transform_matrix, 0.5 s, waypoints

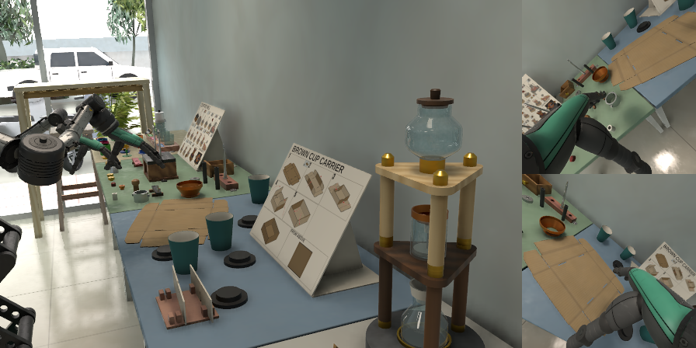R 495 -64 201, -1 0 -100, 100 1 -1, 96, tips 47 -27 114, 23 126 114, 4 132 119, -15 128 113, -33 115 94. L 396 269 135, -1 1 -100, -99 12 1, 96, tips 46 28 113, 24 -127 113, 4 -132 119, -15 -128 113, -33 -115 94. Base. Camera 338 -1595 557, 34 91 -25, 93 -36 -4
right matrix: -0.014 1.000 -0.008 0.495 1.000 0.014 -0.005 -0.064 -0.004 -0.008 -1.000 0.201; gripper: 0.096; thumb: 0.047 -0.027 0.114; index: 0.023 0.126 0.114; middle: 0.004 0.132 0.119; ring: -0.015 0.128 0.113; little: -0.033 0.115 0.094
left matrix: -0.122 -0.992 -0.011 0.396 -0.993 0.122 0.007 0.269 -0.005 0.012 -1.000 0.135; gripper: 0.096; thumb: 0.046 0.028 0.113; index: 0.024 -0.127 0.113; middle: 0.004 -0.132 0.119; ring: -0.015 -0.128 0.113; little: -0.033 -0.115 0.094
base: 0.000 0.000 0.000

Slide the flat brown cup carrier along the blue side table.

right matrix: -0.071 0.997 -0.041 0.509 0.997 0.071 -0.007 -0.082 -0.004 -0.041 -0.999 0.105; thumb: 0.047 -0.029 0.113; index: 0.024 0.126 0.114
left matrix: -0.568 -0.822 -0.033 0.536 -0.823 0.568 0.027 0.154 -0.003 0.043 -0.999 0.096; thumb: 0.046 0.030 0.113; index: 0.024 -0.126 0.113
